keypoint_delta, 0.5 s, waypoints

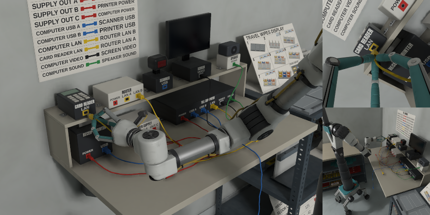R -219 585 1155, -65 10 75, 12 99 -3, 3, tips 0 -10 200, 7 2 200, -7 1 200. Base. Camera 1621, 0 42 91, 100 1 0

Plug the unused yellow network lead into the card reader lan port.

R489500513500505499499497499t500504500i491496496m508496497 B500500500
